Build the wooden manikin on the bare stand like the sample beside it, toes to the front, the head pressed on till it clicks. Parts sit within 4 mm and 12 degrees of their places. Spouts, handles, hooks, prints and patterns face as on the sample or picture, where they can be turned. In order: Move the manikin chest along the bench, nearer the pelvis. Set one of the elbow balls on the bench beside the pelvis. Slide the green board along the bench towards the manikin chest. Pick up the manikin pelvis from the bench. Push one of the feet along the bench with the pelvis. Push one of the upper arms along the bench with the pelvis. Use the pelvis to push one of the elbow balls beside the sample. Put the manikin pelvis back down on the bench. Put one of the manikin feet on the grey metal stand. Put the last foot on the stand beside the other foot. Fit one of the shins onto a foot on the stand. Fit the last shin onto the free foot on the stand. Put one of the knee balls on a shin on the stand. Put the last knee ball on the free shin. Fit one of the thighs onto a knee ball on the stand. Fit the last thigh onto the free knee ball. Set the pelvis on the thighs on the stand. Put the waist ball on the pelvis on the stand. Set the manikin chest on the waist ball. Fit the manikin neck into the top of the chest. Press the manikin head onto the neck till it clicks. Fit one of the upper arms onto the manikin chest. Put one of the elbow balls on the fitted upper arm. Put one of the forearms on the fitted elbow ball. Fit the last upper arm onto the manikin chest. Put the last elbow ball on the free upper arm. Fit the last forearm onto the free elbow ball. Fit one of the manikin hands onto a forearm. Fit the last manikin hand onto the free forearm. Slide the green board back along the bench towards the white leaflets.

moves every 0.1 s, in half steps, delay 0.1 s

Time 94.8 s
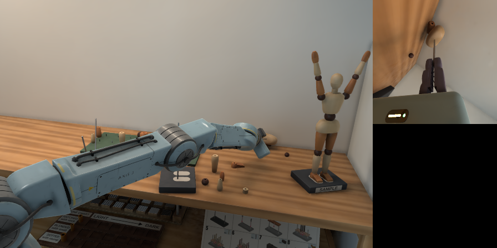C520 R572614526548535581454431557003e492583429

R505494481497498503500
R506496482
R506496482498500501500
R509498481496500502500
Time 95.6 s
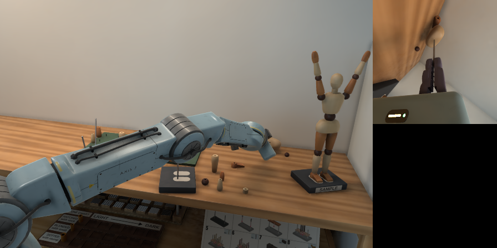C520 R575613519545540580455433559003e496574423

R504498488501500497500
R504498483500498496500
R503502481498496494500
R502504484498494494500
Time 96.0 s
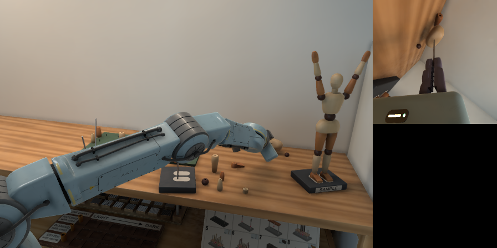C520 R575613516545539580453434559003e498572419

R502504488500496494500
R503504492500498496500
R502502495500498496500
hold
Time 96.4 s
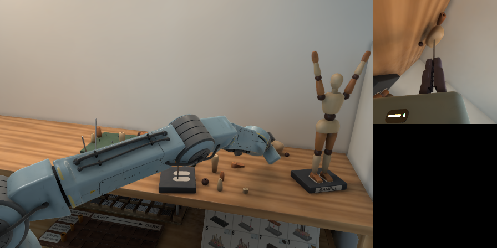C520 R576614514545538581449437558003e501572414

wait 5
R502498499
hold
hold
hold
R499494503506504510500
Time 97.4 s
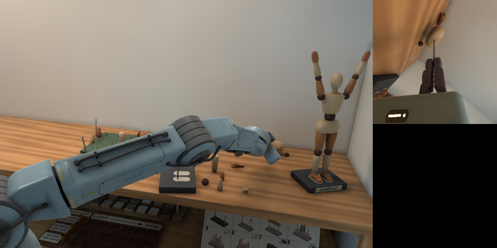C520 R576614513544538581448437558003e502572413

R498488505515510522500
R495484509525518533500
R494484511532522545500
R490482517537524552500
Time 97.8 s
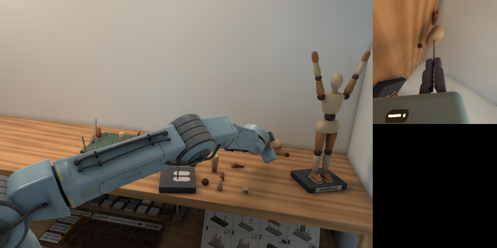C520 R575611515545536582468421552003e502571413

R489486522537522552500
R492490523537522554500
R491492525537522554500
R490492528537522554500
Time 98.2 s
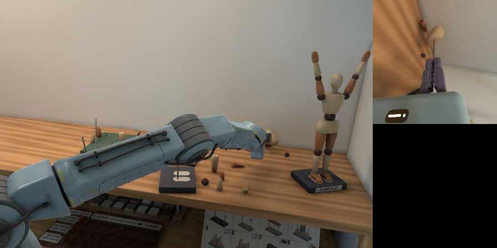C520 R573609519545532583511405530003e501572415

R491496530539522553500
R493500529535518548500
R495504524531516543500
R492502523524512531500
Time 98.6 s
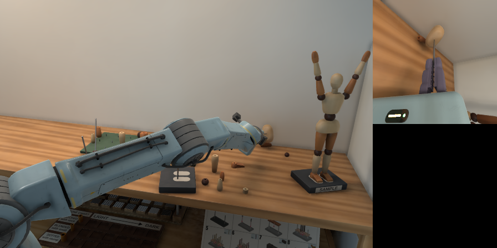C520 R571608525546527584550413501003e498576420

R496508517518508523500
R498508512512504514500
R499506507508502508500
R501508502504502505500
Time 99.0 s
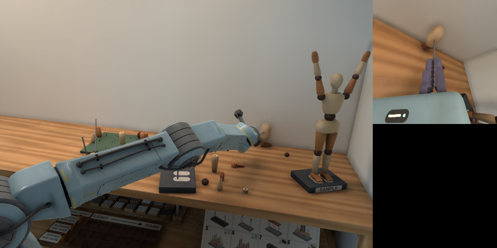C520 R570609528547525585563423488003e496580423

R499508503
hold
hold
hold
R501500502
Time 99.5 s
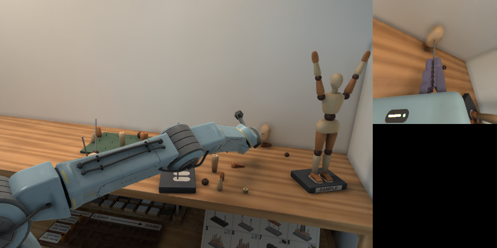C520 R570611528547525585564424487003e496581424

R501504502
R500506500
R502504499
R502502495
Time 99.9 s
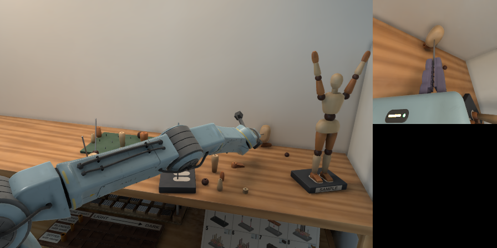C520 R570612528547525585564424487003e496582424

R503498492498500501500
R505496485
R504496483496500502500
R507496480496500502500
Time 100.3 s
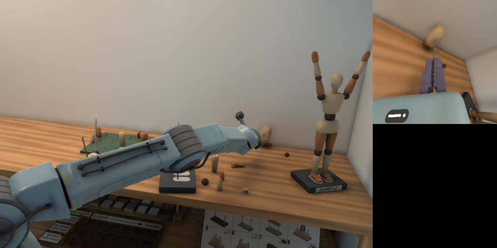C520 R571611526547525585564424487003e497581422

R506498482494500502500
R508498482
R507500484496500502500
R507502484
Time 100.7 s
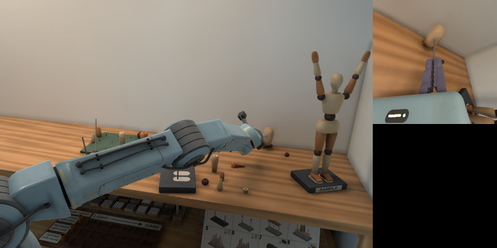C520 R572611522546529584565425490003e499576419

R503498492498500501500
R503494497
R500488504503500501500
R496490517506502500500
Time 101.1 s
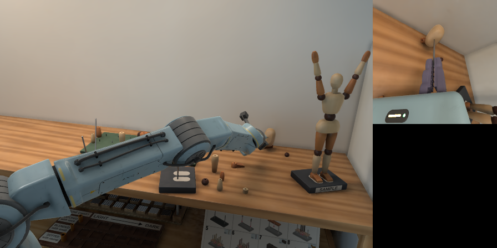C520 R573610521546530583566425491003e499574418

R495494526507502497500
R496500528506502498500
R497500525506502498500
R497504519
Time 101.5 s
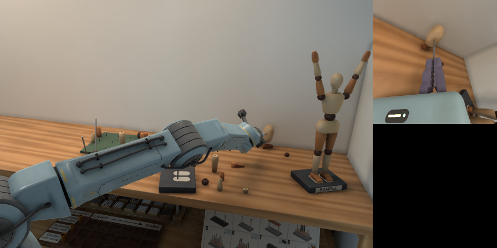C520 R572609526548526584565425487003e497577421

R499506513
R499502509502500499500
R500504506
R501502502502502499500
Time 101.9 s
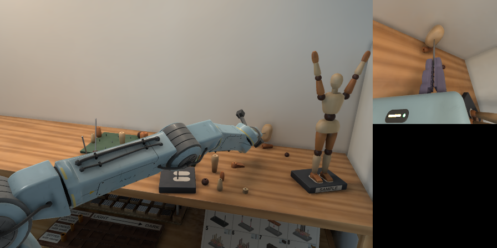C520 R571610528548525584565425485003e494581425

hold
R502498499502500499500
hold
hold
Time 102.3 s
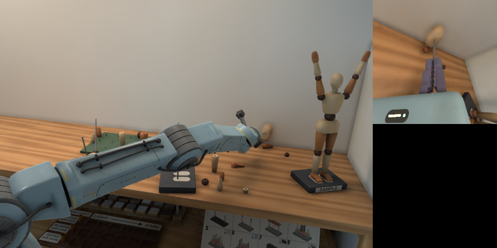C520 R571611528549524584564425484003e495582425

R502502499499500498500
R504506498498500494500
R504510500498500494500
R504510498498500496500
R502504495497500499500
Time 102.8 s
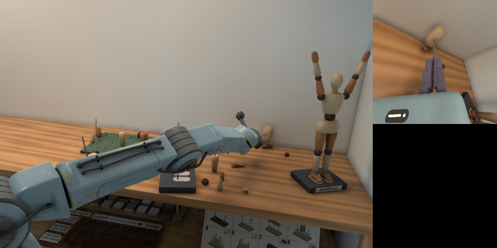C520 R572612528549524583562423486003e494583425

R504498490498500501500
R504496483
R505496481498500501500
R506496478497500503500
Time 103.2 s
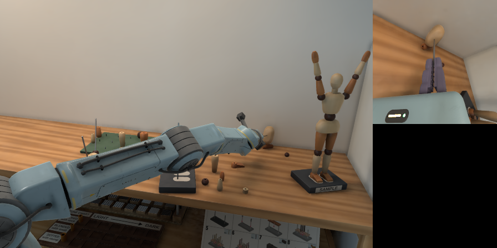C520 R573612526549526583562423487003e496582423

R503496481496500502500
R507496480496500502500e508478488
R507496480497500503500e504474490
R505494481496500502500e503472492
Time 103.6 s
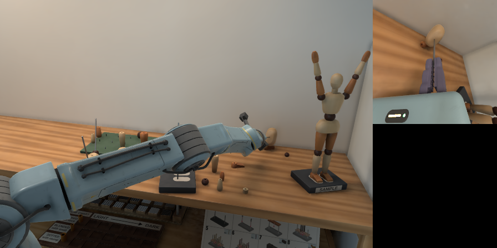C520 R574611522549528582563423489003e499578418

R509494479496500502500e502476495
R509496481496500502500
R509496481497500503500
R508498484
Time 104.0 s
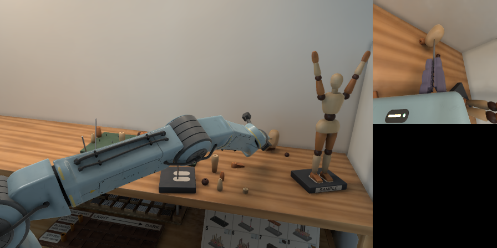C520 R575610517548532582565424491003e500572416

R506496489498500501500
R505494496
R502486506
R502488521502502499500
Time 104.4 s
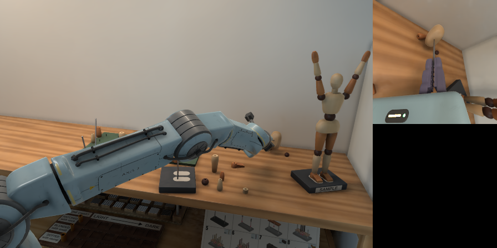C520 R577610515548534581566425493003e499569416

R501490534502504499500
R499498535501506497500
R500498530
R500504522502504499500
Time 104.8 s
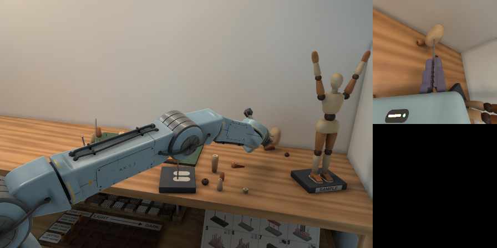C520 R577608520550533580565425491003e494573424

R497502519
R499502509504502498500
R500502506
hold
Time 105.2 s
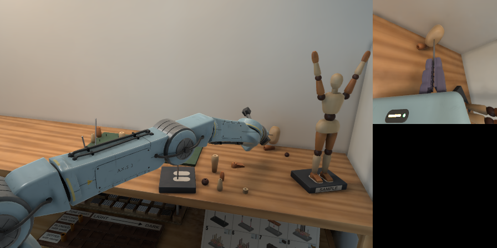C520 R577609524552532579565425488003e491579429

hold
hold
R493496505498500501500
R486492508494500502500
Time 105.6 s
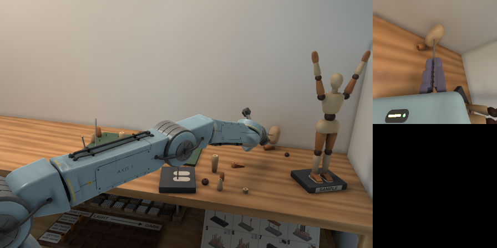C520 R577609524552532579565425488003e491580429

R480492510493500505500
R480496510493500505500
R486500508494500502500
R492502506
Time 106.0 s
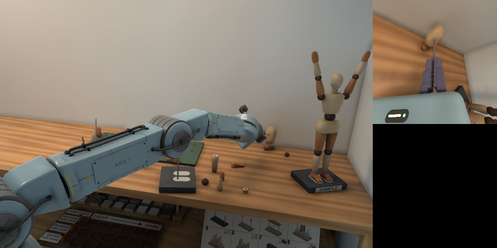C520 R573608526551538577567426492003e488576432

R498508501498500501500
hold
R501502497
R502500495
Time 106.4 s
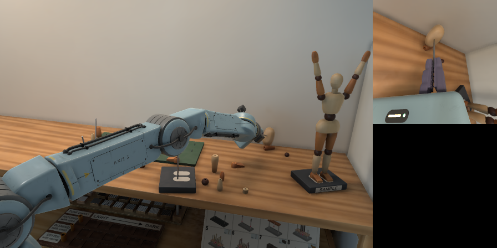C520 R572609526551540577568427493003e487576432

R504498490
R505496485498502501500
R508496482
R506496482499500503500
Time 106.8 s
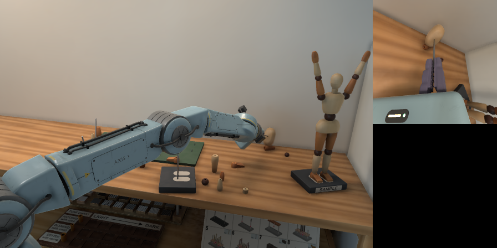C520 R573609524551540576568427493003e488573431

R506498482
R506496482498500501500
R506496482498500501500
R506496482496500502500
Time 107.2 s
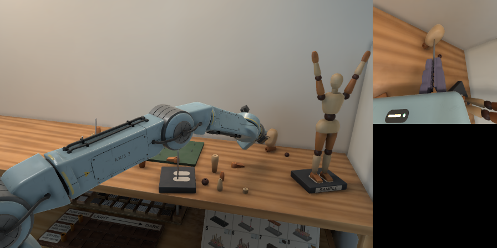C520 R574608520550541576569428494003e490568428

R506496482
R504496483496500502500
R506498482
R506498482499500503500
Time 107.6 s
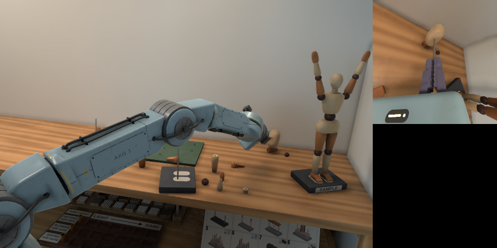C520 R575607517550543575569428495003e491565426

R508498482499500503500
R506500482
R507500484498500501500
R507502484
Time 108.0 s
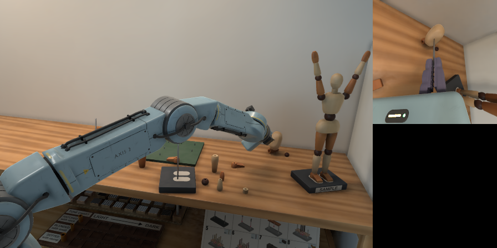C520 R576607513549545575570429496003e492562424

R504500488
R506500489
R504500494498500501500
R503500497
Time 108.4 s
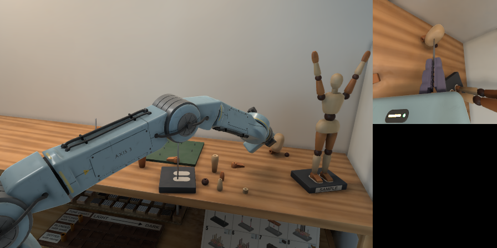C520 R577607510549546574571429497003e493561422

R500498500
R500496500
R500494500
R500492500
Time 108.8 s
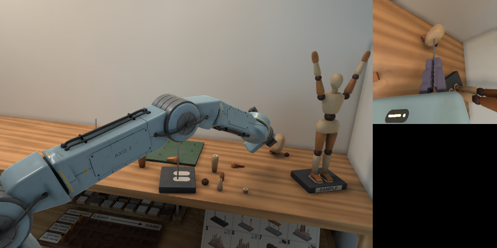C520 R578607509549546574571430497003e493560422

R500490500
R500488500
R500490500502500499500
R502492499
